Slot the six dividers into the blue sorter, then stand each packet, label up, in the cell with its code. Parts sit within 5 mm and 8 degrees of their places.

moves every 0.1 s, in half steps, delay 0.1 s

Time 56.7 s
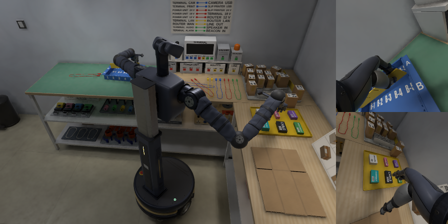C538 R657714511500600500568500574096t515488623i521606624m504606625r487607622l472604602e589710454 L416744755490599513483511402000t516459624i525447626m505447624r490457556l478458551e402682648

L497514499500500504500t502476489i496512494m500511494
L497516499500500504500
L499518498500500504500
L499522498500500504500
L501522502
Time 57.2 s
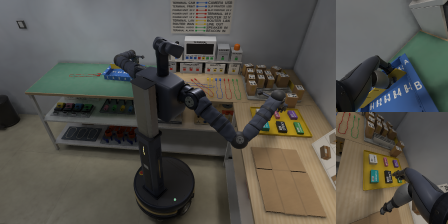C538 R657714510500600500568500574096t515488623i521606624m504606625r487607622l472604602e589710454 L416747754487598514483512402000t515459624i524447625m506447624r490457556l478458551e402682649

L501524502
hold
hold
hold
L498514501
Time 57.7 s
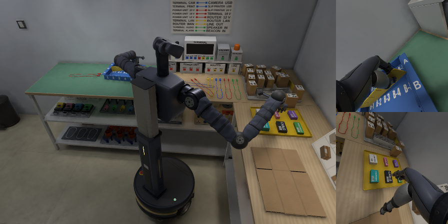C538 R657714510500600500568500574096t515488623i521606624m504606625r487607622l472604602e589710454 L416747755486598515483513402000t515459624i524447625m506447624r490457556l478458551e403682649

L498504501498500504500
L498490501
L498474501
L500460500
L501458497
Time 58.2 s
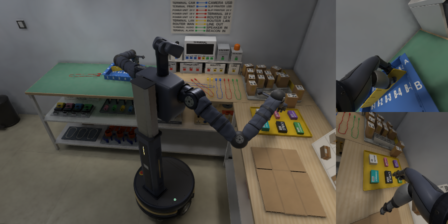C538 R657714511500600500568500574096t515488623i521606624m504606625r487607622l472604602e590710454 L416744755485598514482511402000t515459624i524447625m506447624r490457556l478458551e401681648

L502466499
L501480502
L499492503
hold
hold
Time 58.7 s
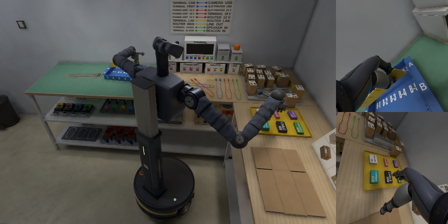C538 R657714511500600500568500574096t515488623i521606624m504606625r487607622l472604602e590710454 L416738755485598514482511402000t516459624i524447625m506447624r490457556l478458551e401680648

hold
hold
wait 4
L502500499500502500500
hold
L499500498499504503500
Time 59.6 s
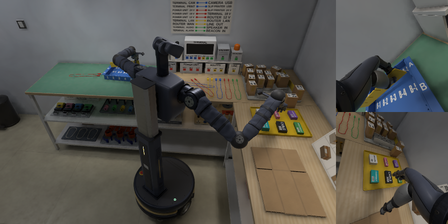C538 R657714511500600500568500574096t515488623i521606624m504606625r487607622l472604602e590710454 L416738755485598514481511402000t515459624i524447625m506447624r490457556l478458551e400680647

L499502498499506505500
L499502498497508507500
L500502500497508507500
L500500500498506504500
L500500500499504503500t502477490
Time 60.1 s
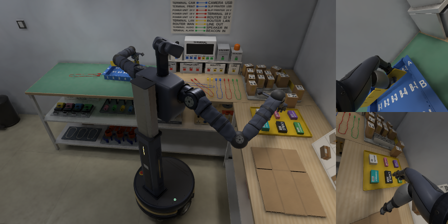C538 R657714511500600500568500574096t515488623i521606624m504606625r487607622l472604602e589710454 L416738754481597513475508403000t515459624i524447625m506447624r490457556l478458551e401681648

L500500500
hold
hold
L500502500
hold
L500504500
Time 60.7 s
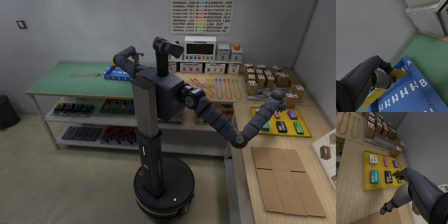C538 R657714511500600500568500574096t515488623i521606624m504606625r487607622l472604602e590710454 L416739754481597513474508404000t515459624i524447625m506447624r490457556l478458551e401681648

L500508500
L500512500
L500516500
L500518500
L500518500
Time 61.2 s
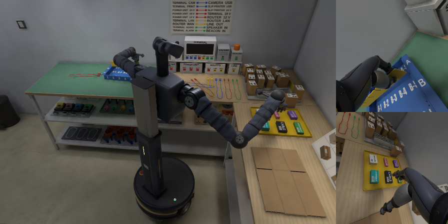C538 R657714511500600500568500574096t515488623i521606624m504606625r487607622l472604602e590710454 L416742754481597513474508404000t515459624i524447625m506447624r490457556l478458551e402681649

L497516499501500502500
L497514499
L500514500500500504500
L502516499
L502518499500500504500
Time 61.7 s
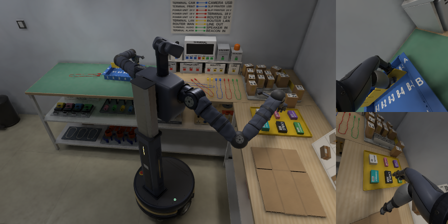C538 R657714511500600500568500574096t515488623i521606624m504606625r487607622l472604602e589710454 L416746755479597514474508404000t515459624i524447625m506447624r490457556l478458551e403682649

L502518499500500504500
L503514501502500503500
L502508499502500503500
L502504499t501477489
hold
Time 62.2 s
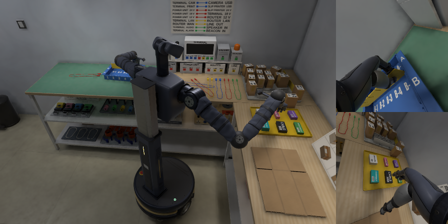C538 R657714511500600500568500574096t515488623i521606624m504606625r487607622l472604602e589710454 L416750754476596515474508404000t515459624i524447625m506447624r490457556l478458551e403683650

hold
hold
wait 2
L497500499
hold
hold
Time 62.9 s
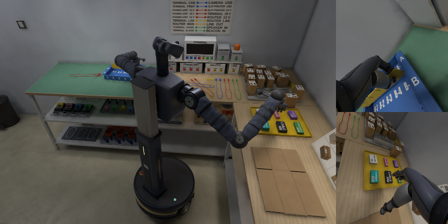C538 R657714511500600500568500574096t515488623i521606624m504606625r487607622l472604602e589710454 L416750754476596515474508404000t515459624i524447625m506447624r490457556l478458551e404683650

hold
L499504498
L499510498
L500518500
L500526500
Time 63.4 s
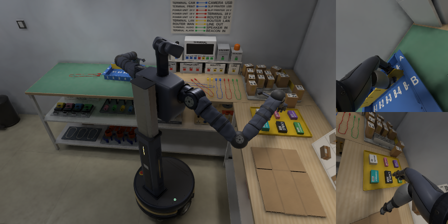C538 R657714511500600500568500574096t515488623i521606624m504606625r487607622l472604602e589710454 L416752755476596515474508404000t515459624i524446625m506447624r490457556l478458551e404684650

L499526498
L501522497
L499516498
L499510498
hold
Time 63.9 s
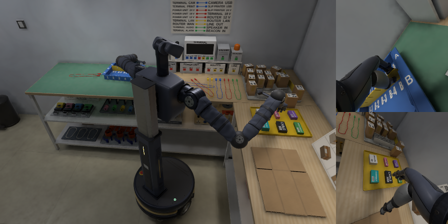C538 R657714511500600500568500574096t515488623i521606624m504606625r487607622l472604602e589710454 L416757755476596515474508404000t515459623i524446625m506446625r490457556l478458551e406685651

hold
Lt500483493i498510496m499509495
Lt500494498i499503499m500503499
Lt500501500i500499500m500499500
Lt500502500i500498500m500498500
Lt500503500i500497500m500497500
Lt500504500i500497500m500497500
L500500500i500497500
